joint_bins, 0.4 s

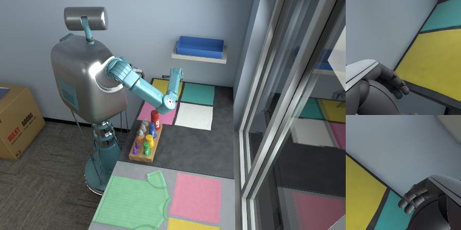R joints 34 40 -33 100 42 -56 9, 549 -225 162, 15 6 -99, 90 41 16, 45, tips 15 17 125, 21 77 125, 4 77 126. L joints 18 15 -42 114 -2 -83 47, 427 66 104, 0 -11 -99, -100 1 0, 36, tips 16 -23 124, 21 -73 125, 4 -77 125. Torso joints 358. Base. Camera -591 -1135 1193, 56 47 -68, 66 -75 2

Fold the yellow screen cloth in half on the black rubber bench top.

135 107 110 85 129 141 104 121 128 128 128 128 128 128 128 128 128 150 107 100 81 113 135 150 120 128 128 128 128 128 128 128 128 128 128 128 128 128
